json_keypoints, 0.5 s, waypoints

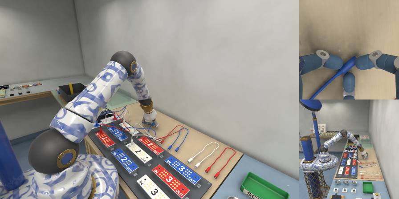R 638 245 8, 43 18 -89, 74 -63 22, 21, tips 0 -18 132, 16 9 132, -16 9 132. Base. Camera 42 -385 538, 62 69 -37, 75 -66 1
{"arm": {"points": [586.8, 223.3, 114.5, 622.8, 258.2, 3.6, 652.9, 232.4, 12.8], "thumb": [0.0, -18.4, 132.4], "index": [15.7, 9.4, 132.3], "middle": [-15.9, 9.1, 132.2]}, "base": [0.0, 0.0, 0.000]}

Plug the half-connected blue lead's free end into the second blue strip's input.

{"arm": {"points": [586.8, 223.8, 111.7, 622.6, 258.9, 0.7, 653.2, 232.8, 10.0], "thumb": [0.0, -18.6, 132.6], "index": [15.0, 9.0, 132.0], "middle": [-16.5, 9.2, 132.9]}}
